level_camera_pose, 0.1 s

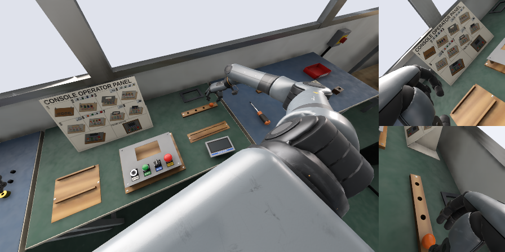R 151 640 611, -1 100 0, -95 -2 31, 38, tips 17 20 124, 26 74 125, 6 74 125, -13 40 66. L -530 425 29, 0 100 0, 14 0 -99, 19, tips 18 -21 108, 26 -70 109, 6 -44 75, -13 -40 67. Base. Head -33 57. Camera 715, 0 84 54, 100 0 0
R538660403499600500405498531038t500500500i500500500m500500500r500500500 L367606257500600500514500401019t500500500i500500500m500500500r500500500 B500500500 E500500

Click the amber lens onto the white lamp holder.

R537662403499600500405499531038 Lt501500500
